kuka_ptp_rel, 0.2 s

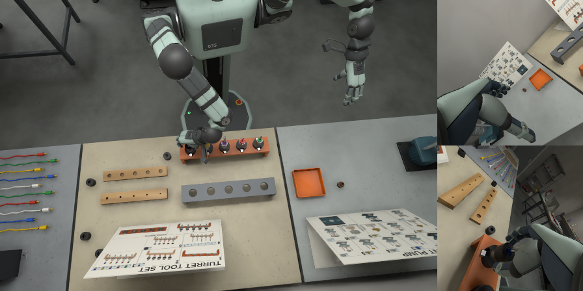R joints 121 -5 28 95 65 -43 104, 431 -205 145, -1 0 -100, -50 -87 1, 46, tips 12 10 104, 20 69 105, 5 69 105, -8 34 55. L joints 156 -14 -59 124 -56 -11 -15, 430 346 354, 0 0 -100, -100 0 0, 81, tips 13 10 103, 18 -89 104, 3 -89 105, -11 -90 102. Torso joints 760. Base. Camera 785 -162 1087, -33 7 -94, 23 97 0

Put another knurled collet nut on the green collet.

R: PTP_REL {A1 6.96, A2 -0.53, A3 1.14, A4 8.61, A5 -1.97, A6 6.54, A7 -6.99}
R: GRIP(55.6)
R: SET_thumb({thumb_x 0.1, thumb_y -2.6, thumb_z 0.0})
R: SET_index({index_x -0.5, index_y 2.4, index_z 0.0})
R: SET_middle({middle_x 0.0, middle_y 3.2, middle_z 0.0})
L: PTP_REL {A1 0.11, A2 -0.03, A3 -0.08, A4 0.13, A5 -0.04, A6 -0.04, A7 -0.10}
